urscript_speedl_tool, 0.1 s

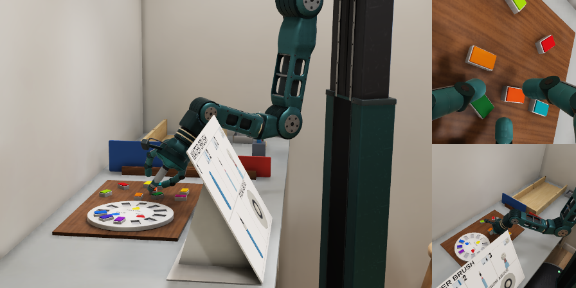R -161 510 1903, -49 76 42, 27 -32 91, 42, tips 0 -29 152, 25 15 152, -26 15 152. Camera 567, 0 21 98, 100 -1 0

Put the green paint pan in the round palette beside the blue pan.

speedl(in_tool([-0.017, -0.024, 0.034, 0.00, 0.00, 0.00]), a=5)
rq_move(182)
set_thumb([0.000, 0.000, 0.000])
set_index([0.000, 0.000, 0.000])
set_middle([0.000, 0.000, 0.000])
